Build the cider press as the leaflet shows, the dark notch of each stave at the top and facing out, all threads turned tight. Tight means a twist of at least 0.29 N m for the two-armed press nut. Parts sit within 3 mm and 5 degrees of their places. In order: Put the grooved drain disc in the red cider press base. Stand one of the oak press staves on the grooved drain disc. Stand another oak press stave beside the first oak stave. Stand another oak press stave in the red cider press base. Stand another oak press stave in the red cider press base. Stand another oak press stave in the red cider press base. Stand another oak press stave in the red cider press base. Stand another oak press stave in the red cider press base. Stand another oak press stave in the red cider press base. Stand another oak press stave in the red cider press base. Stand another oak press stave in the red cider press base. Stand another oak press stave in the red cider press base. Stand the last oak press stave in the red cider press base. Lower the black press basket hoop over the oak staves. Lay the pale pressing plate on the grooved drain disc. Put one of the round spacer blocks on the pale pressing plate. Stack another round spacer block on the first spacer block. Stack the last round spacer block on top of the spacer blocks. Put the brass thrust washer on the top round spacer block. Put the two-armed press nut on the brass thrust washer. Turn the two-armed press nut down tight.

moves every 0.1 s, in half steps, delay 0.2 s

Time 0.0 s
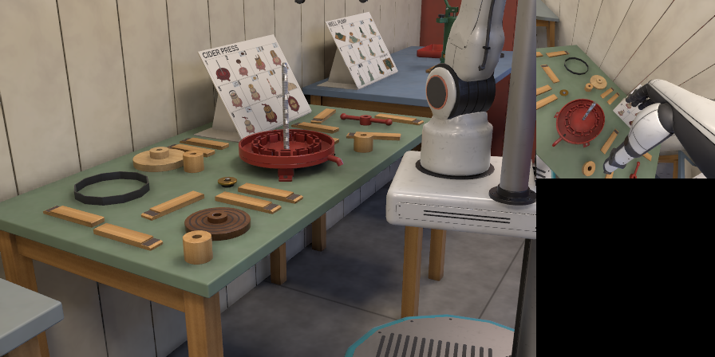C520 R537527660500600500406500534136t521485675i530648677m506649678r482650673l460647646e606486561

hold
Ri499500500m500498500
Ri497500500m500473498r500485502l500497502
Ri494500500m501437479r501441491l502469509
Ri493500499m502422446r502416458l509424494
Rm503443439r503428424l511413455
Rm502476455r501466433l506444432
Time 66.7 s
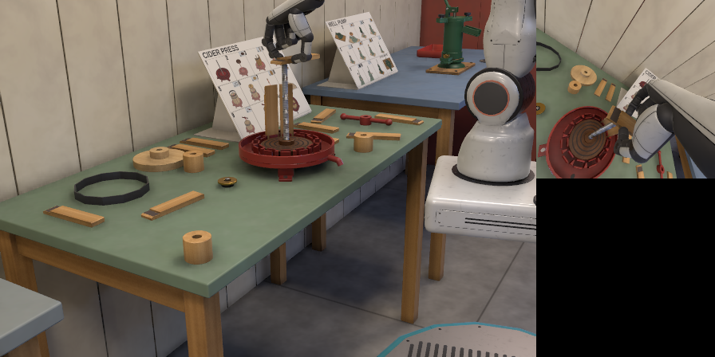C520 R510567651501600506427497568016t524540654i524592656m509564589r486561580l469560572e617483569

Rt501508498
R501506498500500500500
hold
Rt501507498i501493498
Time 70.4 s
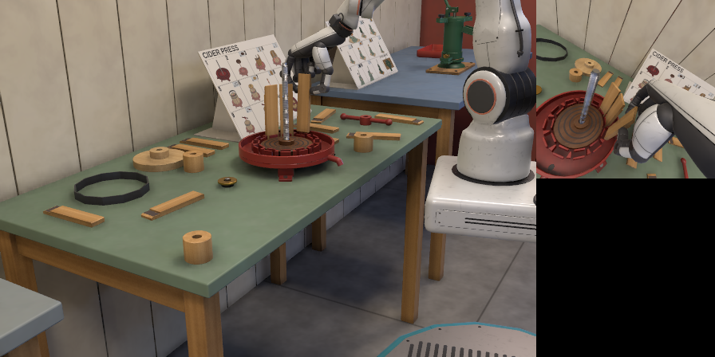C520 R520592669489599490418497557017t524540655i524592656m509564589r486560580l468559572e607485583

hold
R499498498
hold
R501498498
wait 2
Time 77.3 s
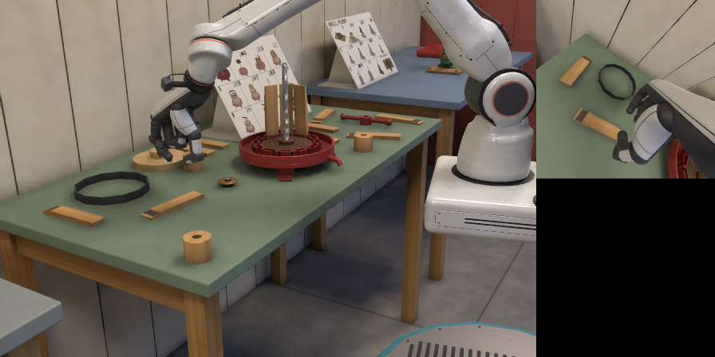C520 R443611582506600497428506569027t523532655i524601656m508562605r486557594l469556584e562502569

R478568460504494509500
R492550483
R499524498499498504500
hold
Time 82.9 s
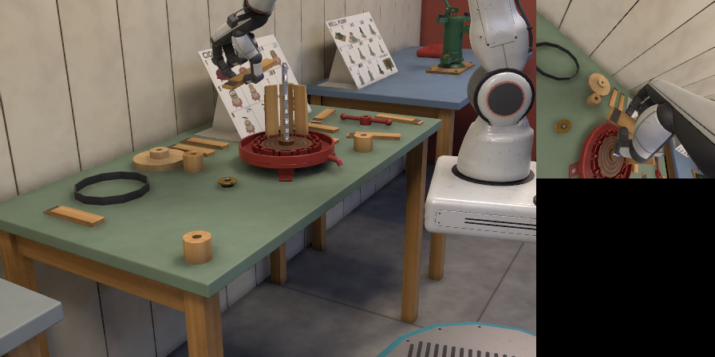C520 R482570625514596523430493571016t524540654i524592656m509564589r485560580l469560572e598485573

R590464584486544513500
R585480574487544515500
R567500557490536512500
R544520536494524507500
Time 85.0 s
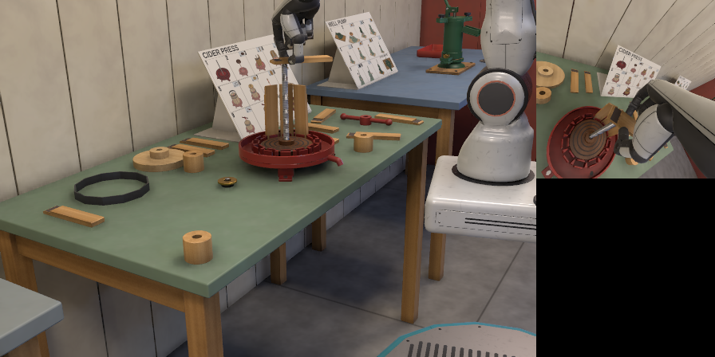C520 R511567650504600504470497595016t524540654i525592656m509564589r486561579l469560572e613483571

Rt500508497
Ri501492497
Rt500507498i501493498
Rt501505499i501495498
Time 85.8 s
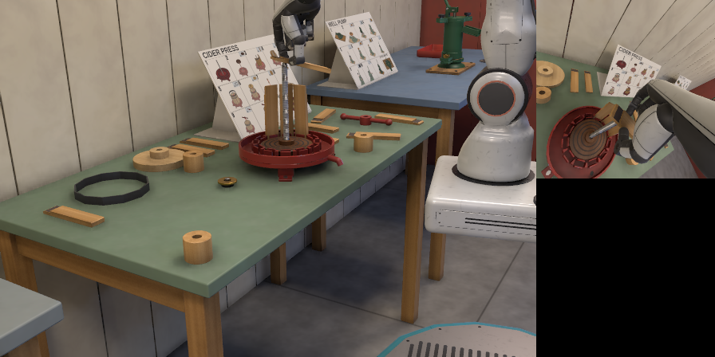C520 R511567650504600504470497595017t524540654i525592656m509564589r486561579l469560572e613483571

R504508501t500502500m500499503r500500502l501499502
R504514501502500501500i500498499m500499503r500499503l501499503
R504518499m500499503r500499503
R502522499m500500503l501499502
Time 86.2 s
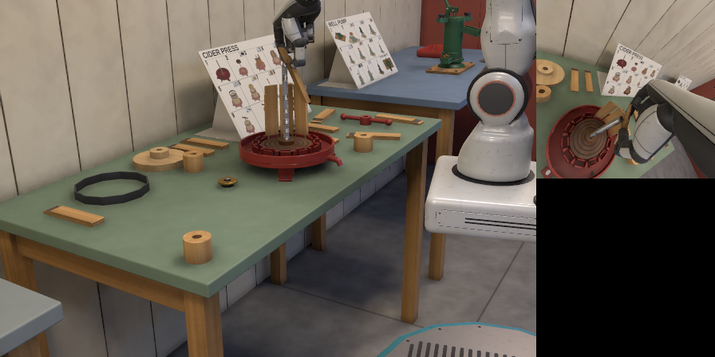C520 R511569650504600504470497595018t524539654i524592656m509563591r486561581l469559573e613483571

R500520500r500499502
R502518501i500498500m500500502l501499502
R502514501
Rt501502499r500500501
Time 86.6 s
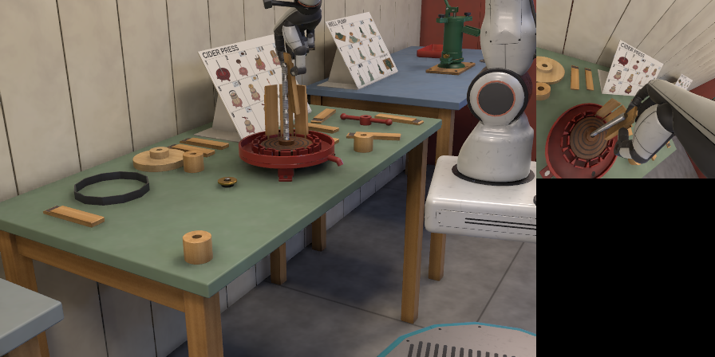C520 R512574650504600505470497595018t524539655i524592656m509563594r486559584l469558576e612483572

Rm500500501
hold
hold
R517504505499500504500t500504499i501496498
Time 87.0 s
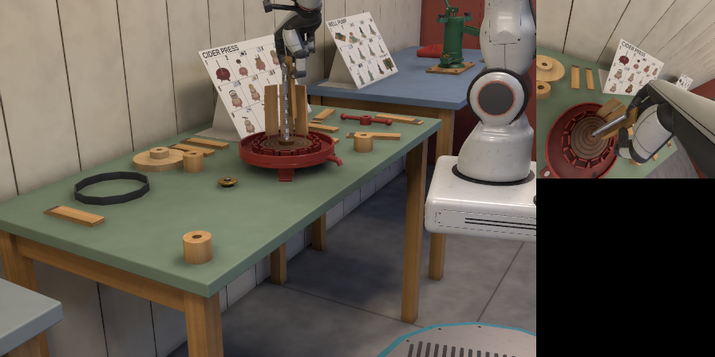C520 R512575650504600505470497595017t524539654i524593657m509563595r486559585l470557577e612483572

R537510511500500508500t500506498i501494497m500500497r499501498l500501498
R553512517499498512500m500500496r499501496l500501497
R562514522499496512500i501494498m500500496
R561516526499492510500t501506499m500501497r500501497l500501497
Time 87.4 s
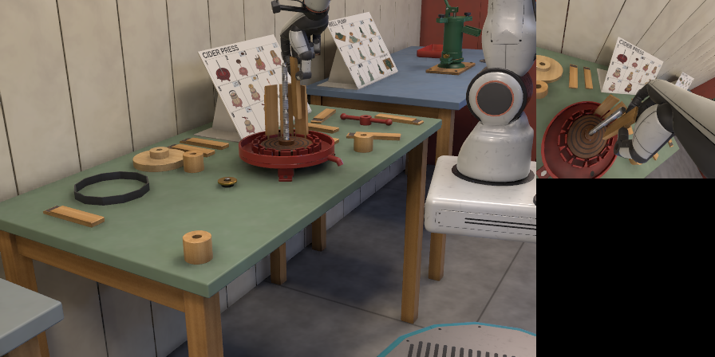C520 R516577652500600504470496595017t524539654i524592656m509563594r486559584l469558576e615483570

R554518528500488506500m500501497r500501498
R542522529498484506500r500501498
R528526527496484507500
R515530519495488509500
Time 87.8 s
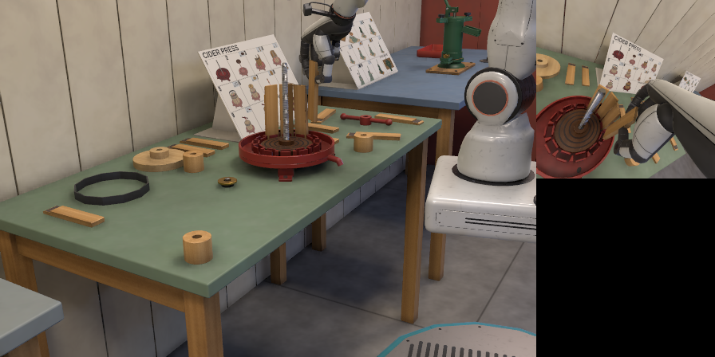C520 R528581657493600503463495593017t524539655i525592656m509564590r486560580l469559573e623484564

R504532509497494510500
R498530501497498510500
R496526499498500508500
R498516499
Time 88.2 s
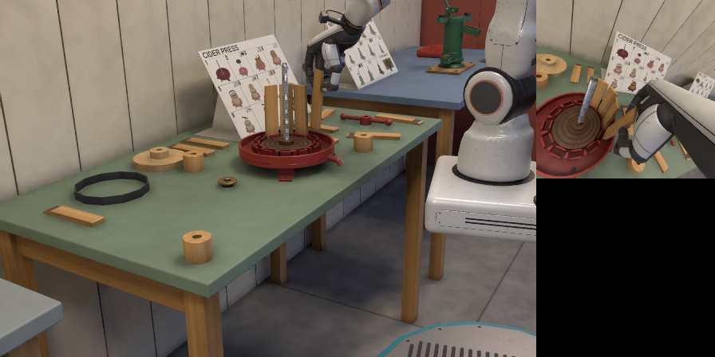C520 R530588660487599499456495589017t524540655i525592656m509564589r486561580l469559573e621484564

hold
hold
R501498498
hold
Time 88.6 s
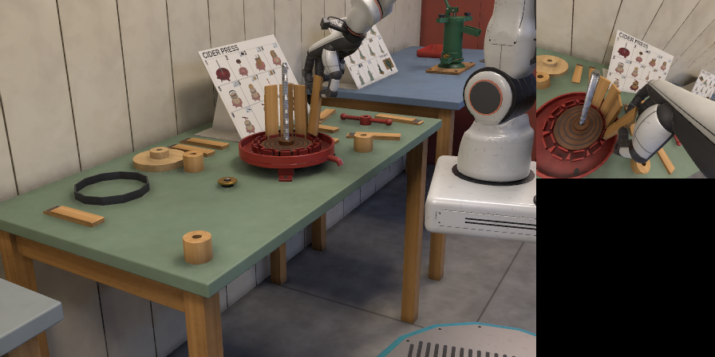C520 R529591660484599498456495590017t524540655i525592656m509564589r486561580l469559573e620483566

hold
R498498499496500499500
R498500499495500496500
R498502499
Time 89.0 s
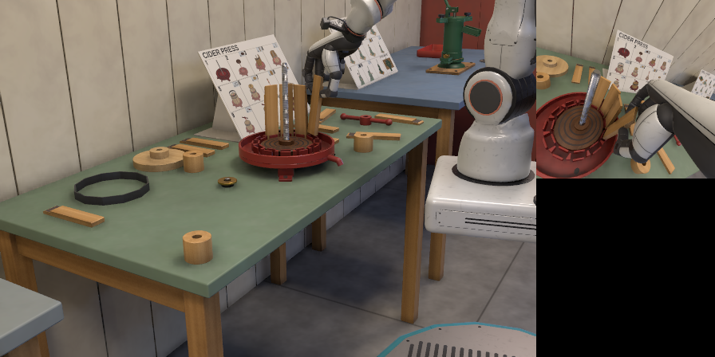C520 R529591659484599498456495590017t524540655i525592656m509564589r486561580l469559573e620483565

R500504500499500498500
R500504500
R500508500
R501510498
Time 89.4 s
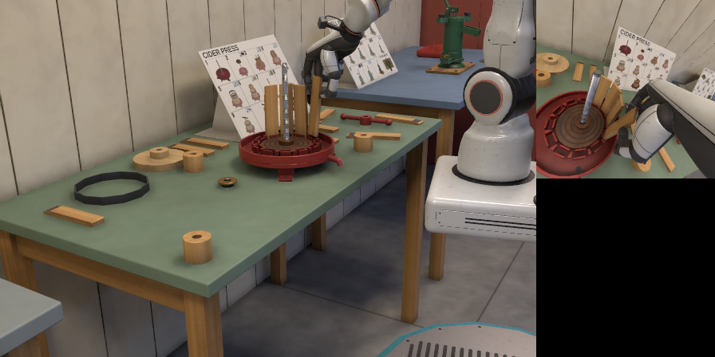C520 R529592659486599495456498590017t524540655i525592656m509564589r486561580l469559573e619483567

R499510498501500498500
R497510497503500497500
R497510497503500497500
hold
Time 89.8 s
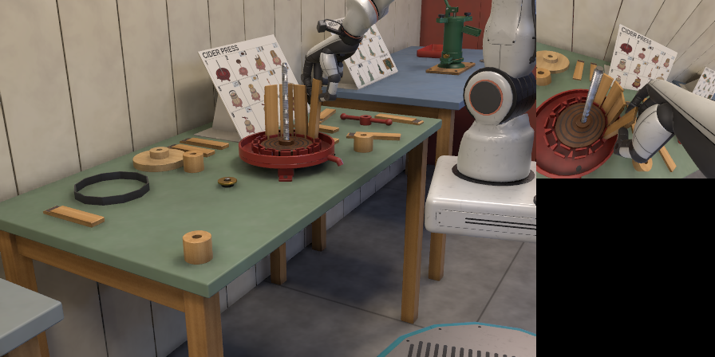C520 R528594659487599496456498590017t524540655i525592656m509564589r486561580l469559573e618483568

R500500500
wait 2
R500500500t500503499i500497499
R500502500t500499500i500499500
R502502499i500501500
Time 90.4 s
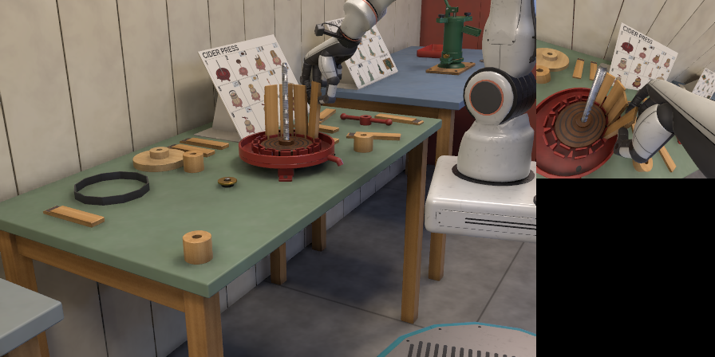C520 R528595659488599497456498590017t524540655i525592656m509564589r486561580l469559573e617483569

R502502499t500498500i500502500
R504502501t500498500i500503500
Rt500497500i500503500
R504500501t499494500i499506500m500499506r500499502l501498503
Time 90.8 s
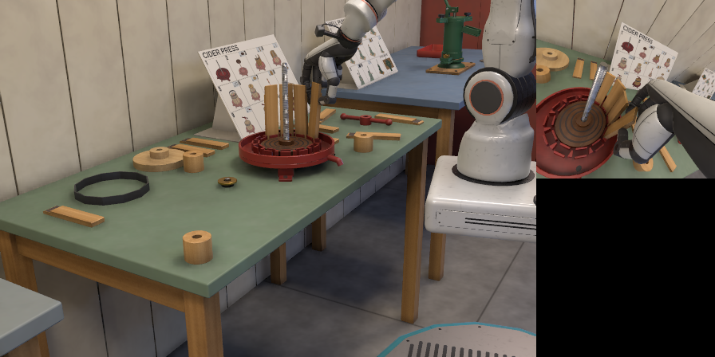C520 R528596659488599497456498590019t524538655i524593656m509564589r486561580l469559573e617483569

Rt499496500m500498510r500497509l501496505
Ri499504500m500497511r500499507l501498507
Rm500500509r500499504l501499504
Rm499500506r500500503l501500502
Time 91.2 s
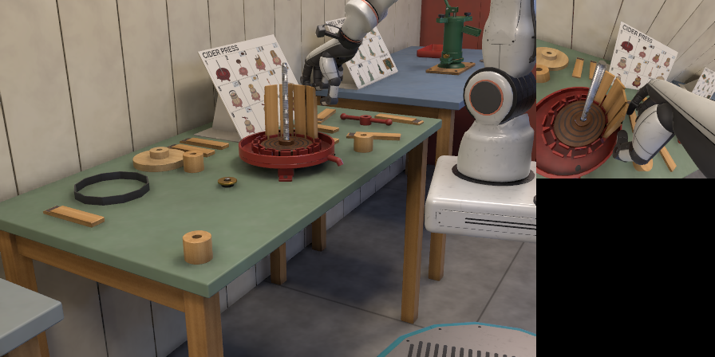C520 R529596659488599497456498590027t523533655i524599657m509562595r486559583l469557575e617483569

Rl501500502
Rm500500502r500500503l500500502
Rr500500503l500500502
Rr500500503l500500503
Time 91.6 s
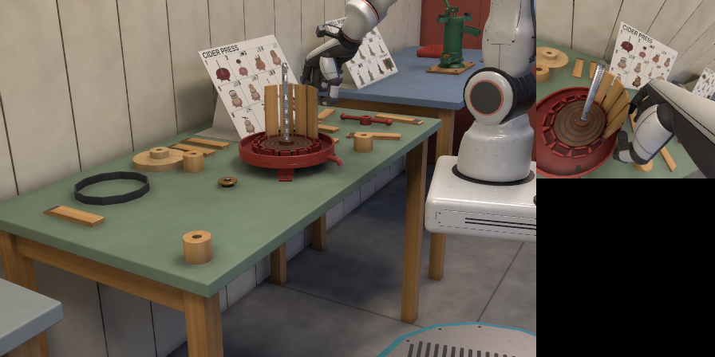C520 R529596659488599497456498590028t523532655i523601657m509562604r486558588l470556579e617483569

hold
Rr500499502l501500502
Rl501500502
Rr500499501
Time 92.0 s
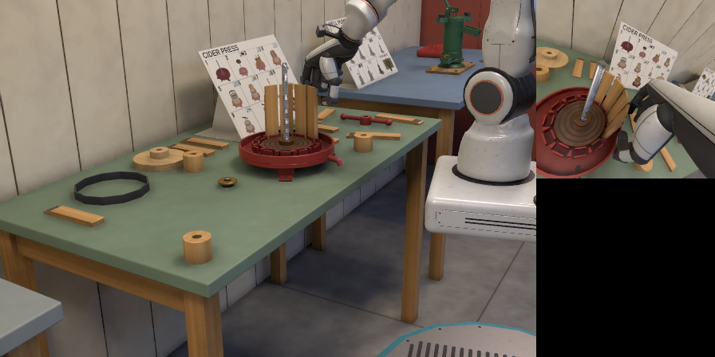C520 R529596659488599497456498590028t523532655i523601657m509562605r486558593l469556584e617483569

R507498504
R515494506
R520488510
R520482510
R520472510
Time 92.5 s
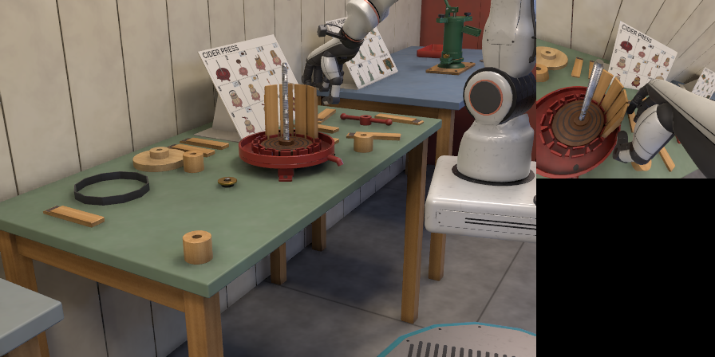C520 R530596660488599497456498590028t523532655i523601657m509562605r486557594l470556585e617483568

R518462509
R519450512
R520444516499502498500
R526458526497510495500
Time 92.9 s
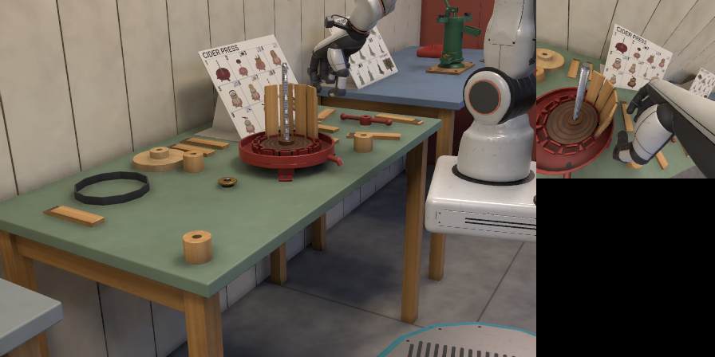C520 R534590662488599497456497590028t523532655i523601657m509562605r486557594l470556585e620483565

R533484539496518493500
R542518556495530490500
R549546568495538490500
R551566575497542489500
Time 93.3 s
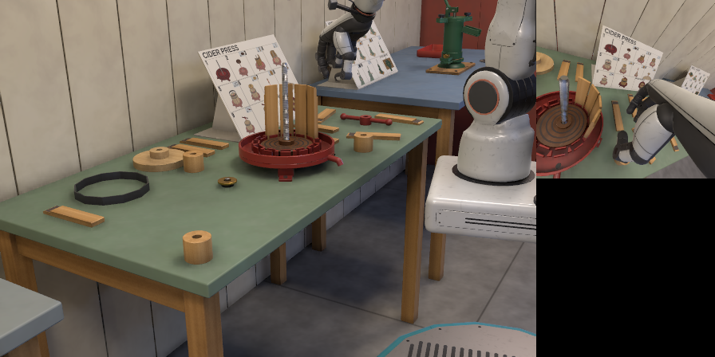C520 R540582667490599496462500593028t523532655i523601657m509562605r486557594l470556585e621484563

R550574573499542487500
R550578571503542488500
R551580569507538492500
R549584566510534493500
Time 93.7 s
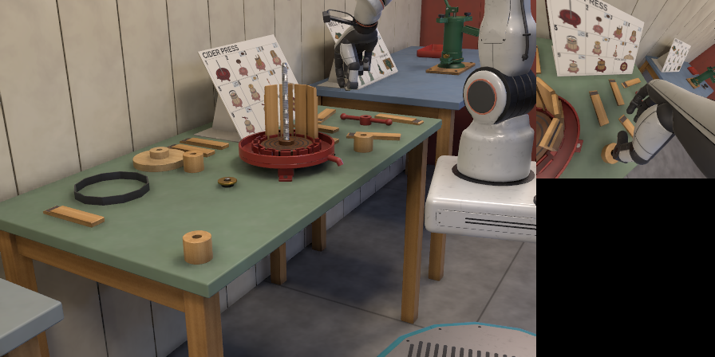C520 R552594683496600493492506599028t523532655i523601657m509562605r486557594l470556585e612484576

R544590563512532493500
R536592548512526495500
R529590536509520496500
R517574520507512498500
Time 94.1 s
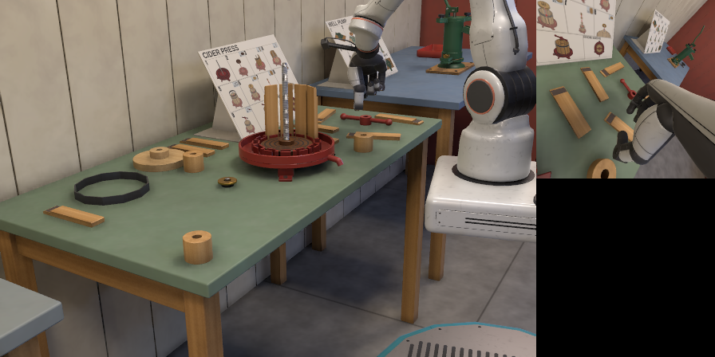C520 R561609696499600497516503599028t523532655i523601657m509562605r486557594l470556585e603487592

R505554506
R501526498
hold
hold
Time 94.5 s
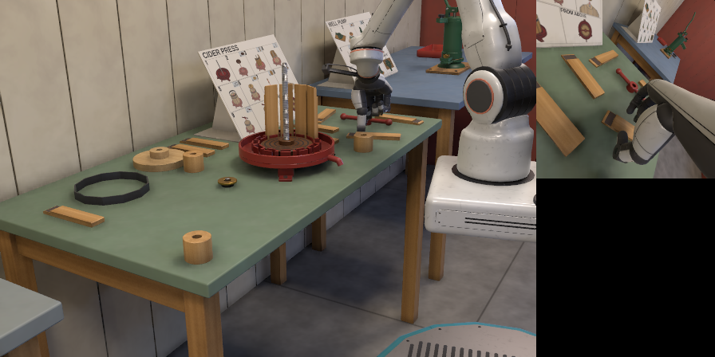C520 R567628703501600502528498596028t523532655i523601657m509562605r486557594l470556585e597492604

hold
hold
hold
R501504498500502500500
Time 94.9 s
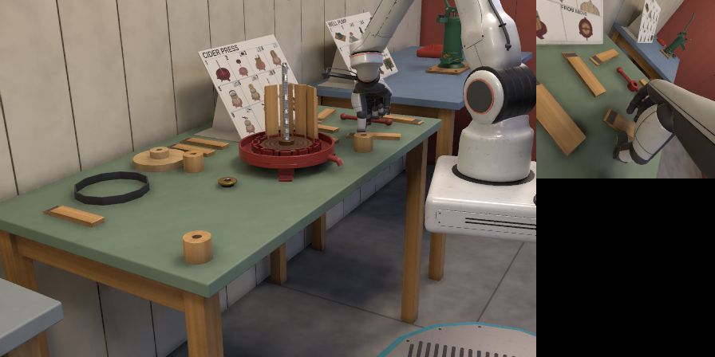C520 R567629703501600503528497596028t523532655i523601657m509562605r486557594l470556585e597493604

R500514500
R498520501
R500518500
R501512498
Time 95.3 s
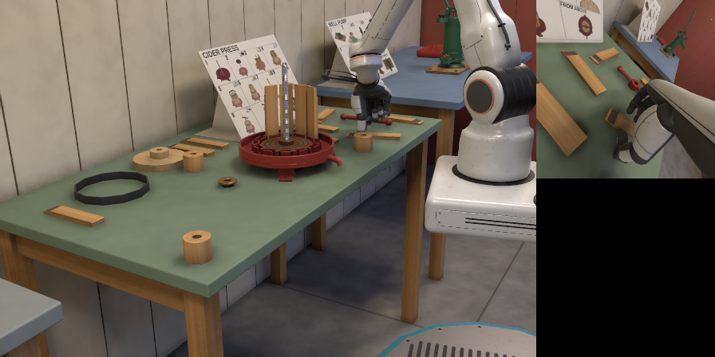C520 R567631703501600502529497596028t523532655i523601657m509562605r486557594l470556585e596493605

R501508498
R500504500
R501504498
R501506498
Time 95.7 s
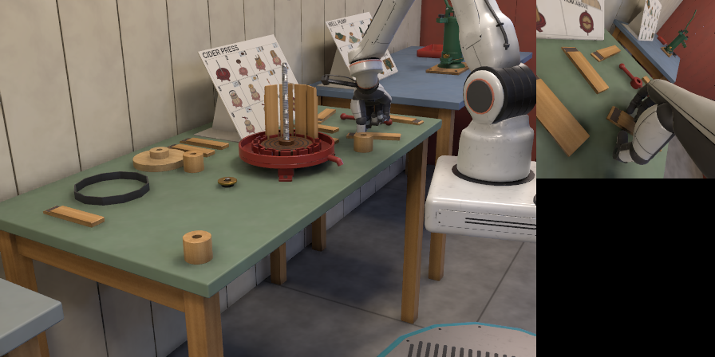C520 R566634703501600503529497596027t523532655i523601656m509562605r486557594l470556585e595495607

hold
Rt501508500i500495500
R501504498t501513500i501489500
Rt501513500i501489500
Rt501509501i501489501
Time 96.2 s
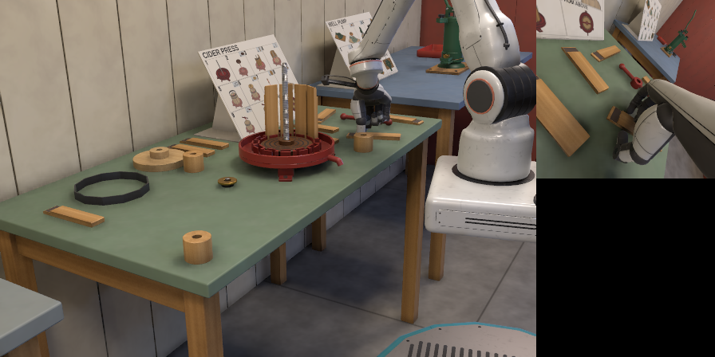C520 R566634703501600503529497596026t523533654i523600656m509562605r486557594l470556585e595495608

Rt500498499i500498499l500500499
R501506498500500500500t501504497i501493496m500500496r500501496l500500497
Rt501510494i502488493r500500496l501500496
Rt501513495i502487494m500500495r500500496l501501496
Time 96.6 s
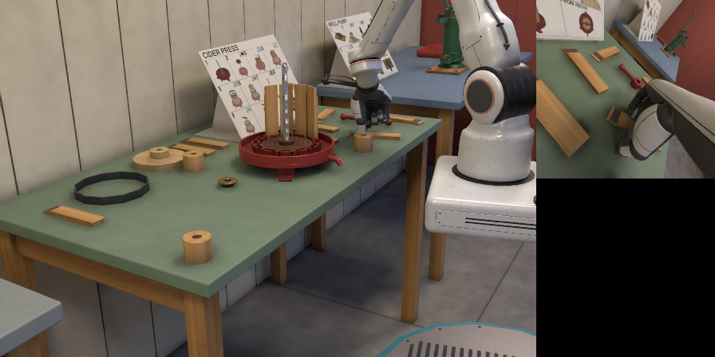C520 R566633704501600503529497596016t524541656i524593657m509562605r486557594l470556585e595495607

Rt502515495i502486495m500500495r500500496l501501496
Rr500500496l501501496
Rm500500496r500501496
Rm500500496r500501496l500501497
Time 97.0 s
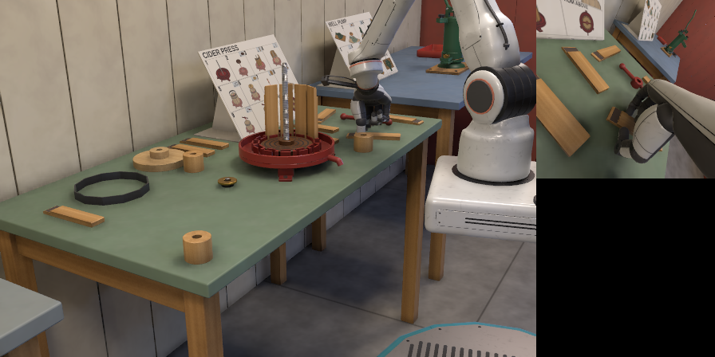C520 R566634703501600503529497596015t523540653i525592655m509562599r486557589l470556580e595495608

hold
R501492498m500500496r500501496l500501497
R499474498m500501496l500501497
R490446493503500497500
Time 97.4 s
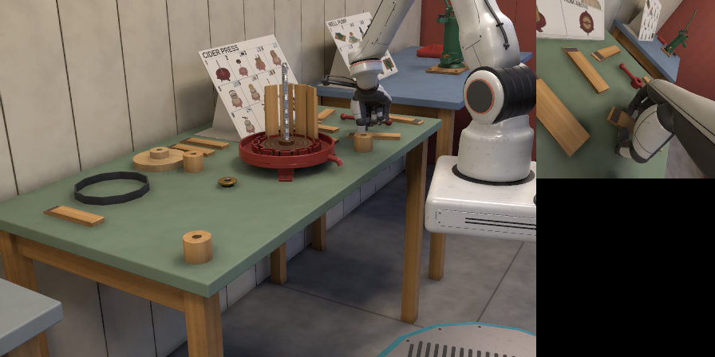C520 R566634703501600503529497596015t524540654i525592655m509562595r486558584l470557576e595495608

R476422483504500493500t502515495m500502498r499502498l500501498
R460408472503498490500
R449408460503498490500
R442406454503500490500
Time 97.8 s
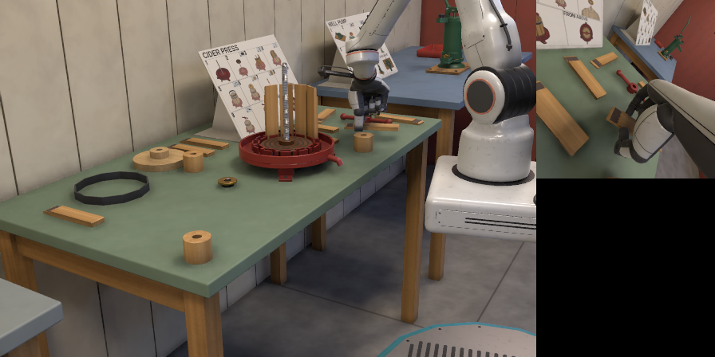C520 R564624702503600505529494596016t524540654i524592656m509563590r486559581l469559573e597491601

R442410450500502492500
R439412445
R441416443497500495500
R439418443
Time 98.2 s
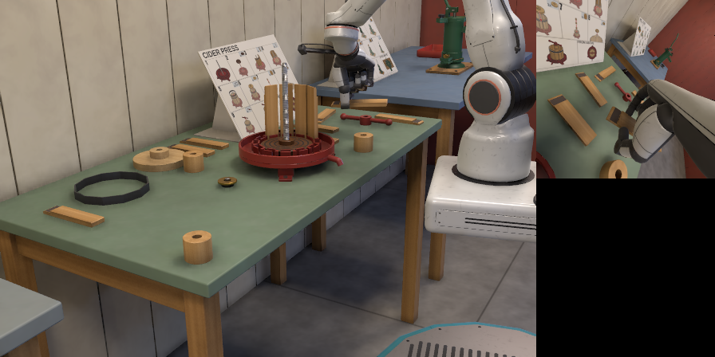C520 R554606694509599508528490595016t524540654i524592656m509564590r486560580l469559572e599487590

R439418439
R439422437494498498500
R440424435494496500500
R438428432493496502500
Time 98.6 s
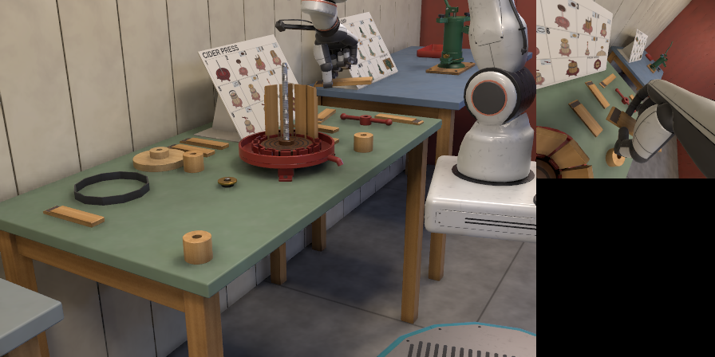C520 R539586680512599508528489595016t524540654i524592656m509564590r486560580l469559572e601486582

R438430428495496503500
R436434425495494503500
R439440424494494505500
R442452427494494505500
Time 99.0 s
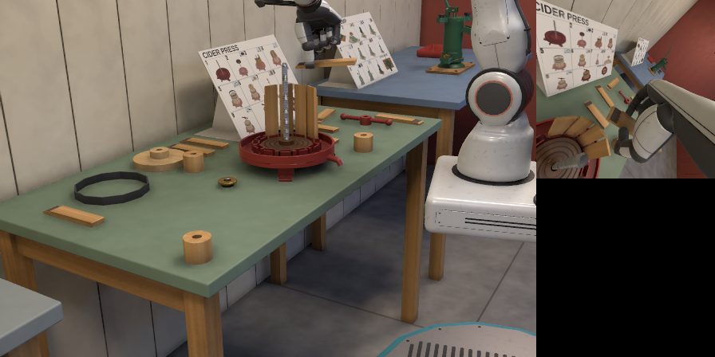C520 R526571666510599506526492596016t524540654i524592656m509564590r486560580l469559572e601485578

R452468436494496505500
R465494455493498504500
R481516474
R493522488
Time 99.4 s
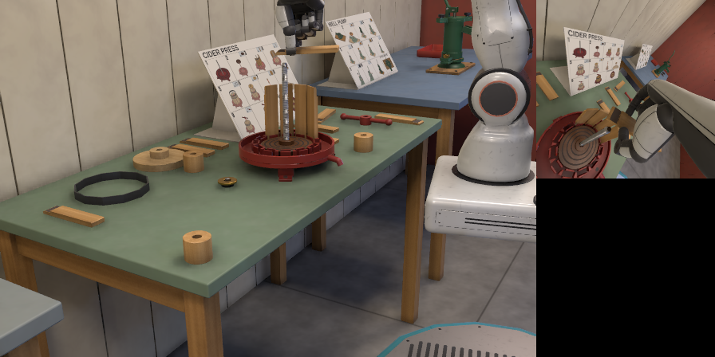C520 R513561651507600504523494597016t524540654i524592656m509564590r486560580l469559572e600485576

R499512496
hold
R502498501
hold
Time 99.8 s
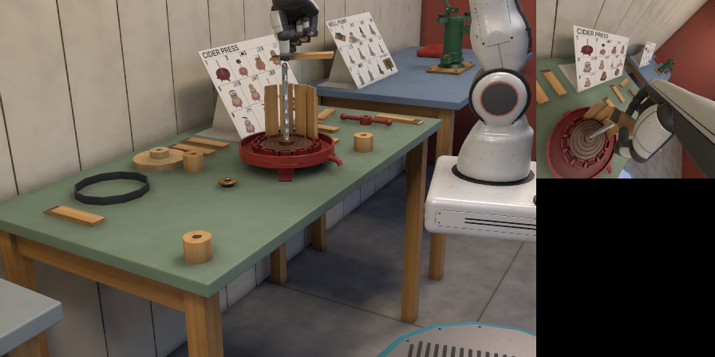C520 R510564647506600502522497597016t524540654i524592656m509564590r486560580l469559572e599485576

R504502501t501512495i502488495m500500499r500501499
R505510504501500502500t501511496i502489496
R505516504t501510497i501490497
R504516501t501509497
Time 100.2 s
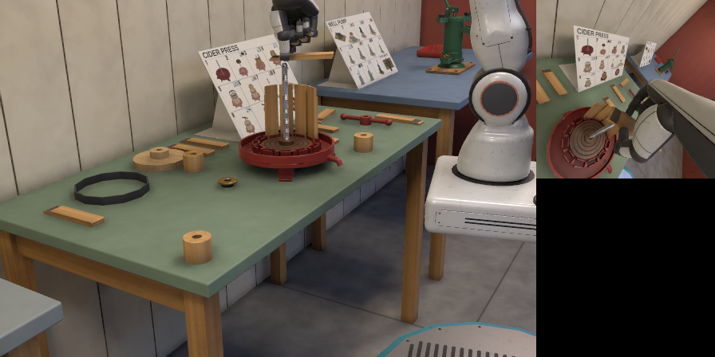C520 R510564647506600502522497597016t524540654i524592656m509564590r486560580l469559572e599485576

R502510499i501491497
hold
Rt501508498
Ri501492497
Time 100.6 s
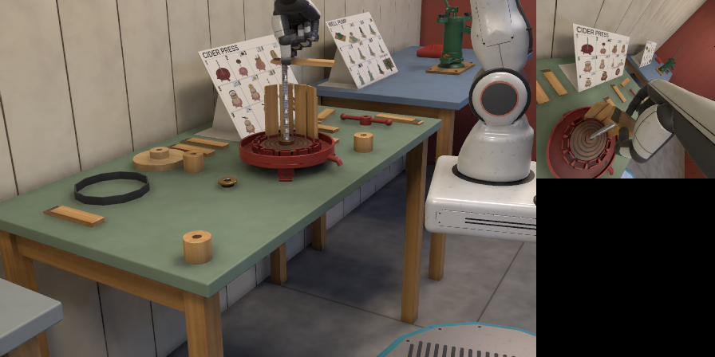C520 R511567648505600503522496597016t524540654i524592656m509564589r486561579l469559572e599485576

hold
Rt501506498i501494498
Rt501504499i501495499
Rt501503499i501496499
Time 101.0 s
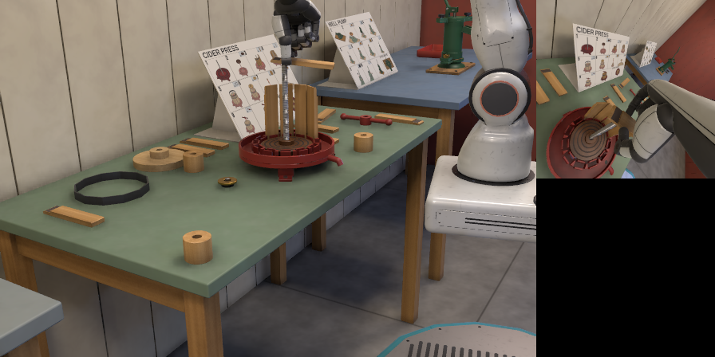C520 R511567648505600503522496597016t524540654i524592656m509564589r486561579l469559572e600485576

R502504499i500497499
R502506499t501502500i500497499m500500501l500500501
R504508499i500498499m500499502r500500501
R504510499m500499503r500499502l501499502
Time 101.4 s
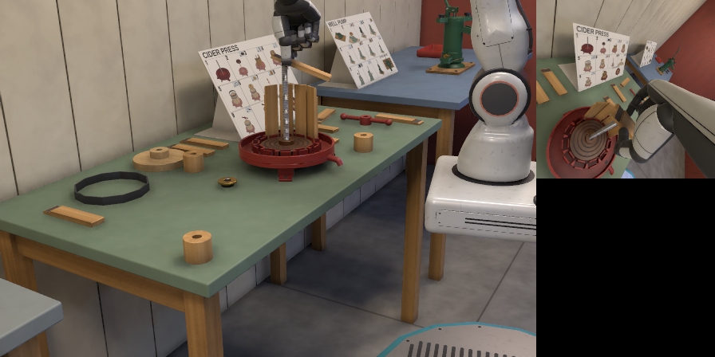C520 R511567648505600502522496597017t524539654i525592656m509564589r486561579l469559572e599485576

R504516499m500499503r500499503l501499502
R502520499m500500503r500499503l501499503
R502522501i500498500m500500503
R502520501t500502500r500500502
